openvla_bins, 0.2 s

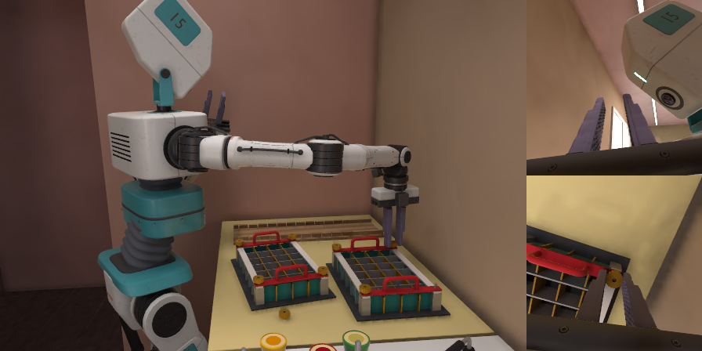R 385 197 1186, 3 98 21, 97 -8 24, 25. L -144 -245 1239, 25 -61 -76, -96 -5 -27, 30. Base. Camera 1347, -3 -98 -21

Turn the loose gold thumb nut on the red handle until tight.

128 128 128 129 158 134 37 128 128 128 128 128 128 60 128 128 128
